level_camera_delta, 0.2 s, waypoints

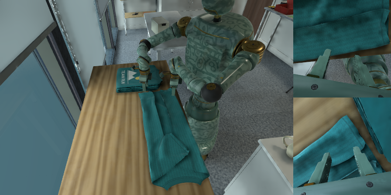R -38 715 884, 0 100 0, 24 0 97, 45. L 151 718 835, 0 100 0, 25 0 97, 45. Base. Camera 1617, -3 68 74, 100 4 0

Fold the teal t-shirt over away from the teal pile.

R500500500 L500500500 B491455547
